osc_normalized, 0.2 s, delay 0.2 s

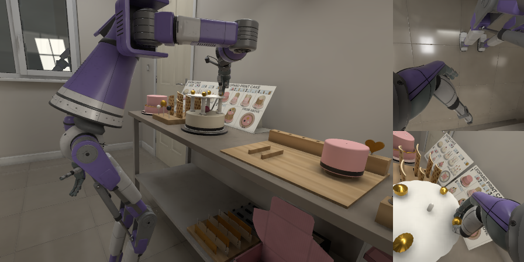R 539 -13 1015, 0 0 -100, 76 66 0, 17, tips 14 31 124, 24 63 125, 6 63 125, -10 42 57. L -192 225 534, -69 -61 -40, -40 -14 90, 96, tips 15 12 123, 21 -106 124, 4 -106 125, -13 -107 122. Base. Camera -232 -890 1079, 56 79 -24, 82 -57 6

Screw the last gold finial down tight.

[-0.001, 0.002, 0.001, 0.003, 0.001, -0.678, 0.97, 0.001, 0.011, -0.006, -0.001, -0.006, 0.002, 0.001, -0.007, -0.005, 0.000, 0.000, 0.000, 0.000, 0.000, 0.000, 0.000, 0.000, 0.000, -1.00, 0.000, 0.000, 0.000, 0.000, 0.000, 0.000, 0.000, 0.000, 0.000, 0.000, 0.000, 0.000, 0.000, 0.000, 0.000]
